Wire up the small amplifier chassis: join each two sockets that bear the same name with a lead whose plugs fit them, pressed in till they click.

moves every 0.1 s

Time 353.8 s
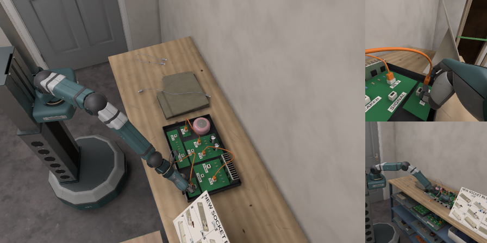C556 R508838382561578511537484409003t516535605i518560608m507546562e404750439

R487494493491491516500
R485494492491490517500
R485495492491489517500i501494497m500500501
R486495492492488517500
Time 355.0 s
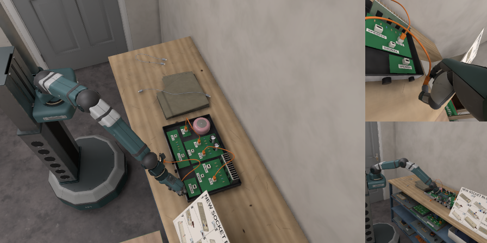C556 R489836372506598480588486455004t516534606i518560608m507546562e399741437

R489504497487487507500
R489504496487487507500
R489503496487487507500
R490503496487487508500
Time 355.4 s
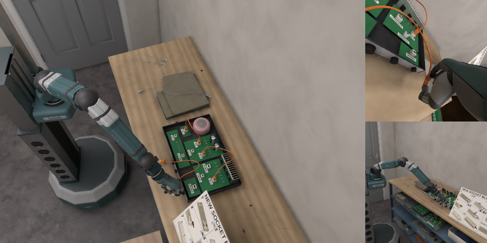C556 R484837370501593462596489476004t516534606i518560608m507546562e398739436

R489504497487487508500
R489504497487487508500
R490504497487488507500
R492507497490491506500
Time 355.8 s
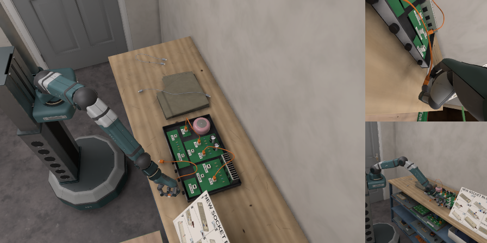C556 R480839368500584445600497496004t516534606i518560608m507546562e397737436

R494511498493493504500
R496519499496496502500
R498524500
R500520500
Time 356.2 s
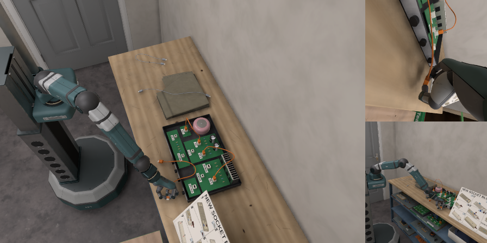C556 R478847367500581441600500501004t516534606i518560608m507546562e398742435

R500513500500500500500
R500506500
hold
hold
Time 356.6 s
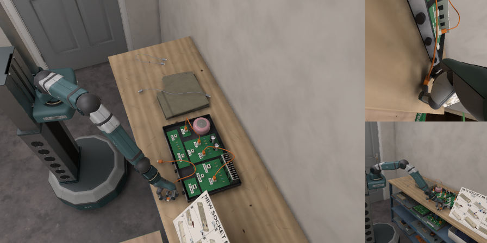C556 R478849367500581441600500501004t516534606i518560608m507546562e399744434

hold
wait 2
Rt501502499i501497498
Rt500500499i500499500
Rt500498500i500502500
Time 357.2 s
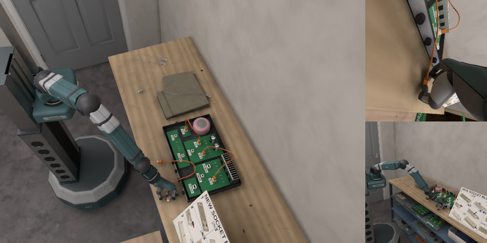C556 R478849367500581441600500501005t517534606i518560608m507546562e399744434

Rt499495500i499504500
Rt499493500i499507499m500499503
Rt500493501m500498507
Rt501497501m500498507
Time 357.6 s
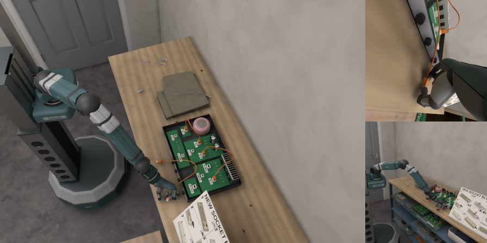C556 R478849367500581441600500501014t516527606i517567607m507544565e399744434

Rm500499507
Rm500500505
Rm500500504
R501500502
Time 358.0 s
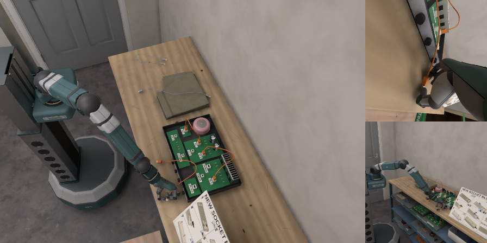C556 R478849367500581441600500501015t517526606i517568607m507543573e399744434

R501500504500499500500
R502500505
R502500506500499500500
R502500505
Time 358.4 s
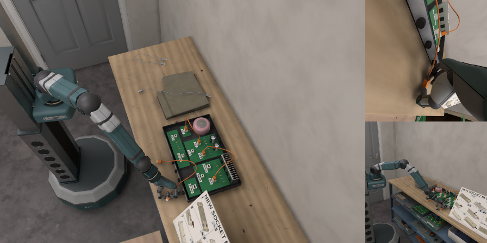C556 R479849369501581441600500502015t517526606i517568607m507543574e399744435

hold
hold
hold
R499499499511509499500t500505500i500496501
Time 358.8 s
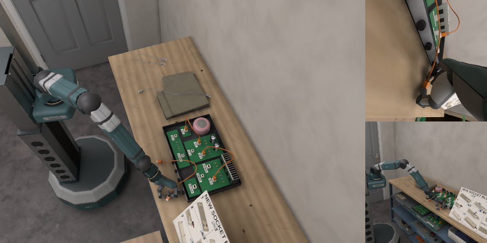C556 R480849370501581441600500502015t517526606i517568607m506543574e399744436

R499498498520516499500
R500498499515512499500i501495500
Ri501495500
R500500500501501500500i501495500
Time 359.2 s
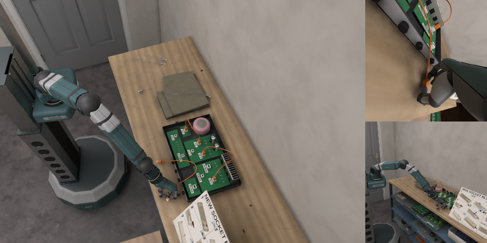C556 R479849370494590458599500486008t517531607i518563608m507543574e399744435

R500499500500500500500t500497500i500499500
R500496500t501505497i501494496m500500499
R500491500t502514493i503487492m500500497
R500483500t503521489i504481488
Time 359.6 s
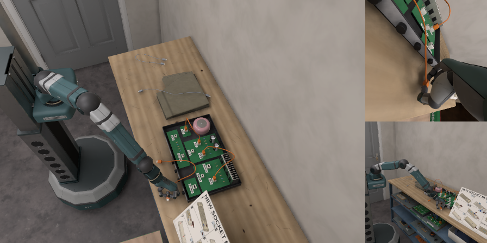C556 R479847370494590458599500486005t517532606i519559606m507543573e399743435

R500479500i502483490m500500497
R500478500t503519489i502482489m500500497
R500482500t503520489m500500497
R500490500i503481488m500500497
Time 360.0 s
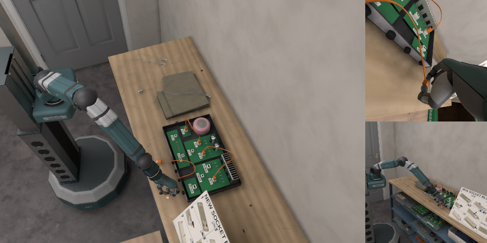C556 R479839370494590458599500486004t518533607i518560607m507543569e397737436

R500497500m500500497
hold
Rm500500497
hold
R500499500
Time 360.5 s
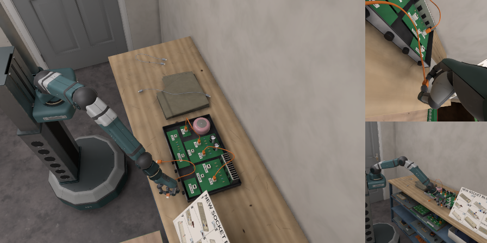C556 R479838370494590458599500486004t518533607i519559608m507543565e397737436

R500495499499499500500t503520487m500501498
R500488497498499500500
R500477494497498500500
R500467492496497500500
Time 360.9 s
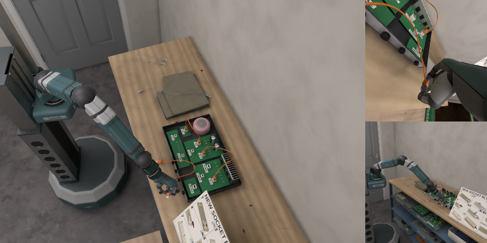C556 R479833369495589455599500488004t518533607i519559608m507544563e396734437

R500457489494497500500
R500450487493496500500
R500447486493496500500
R500447486493496500500
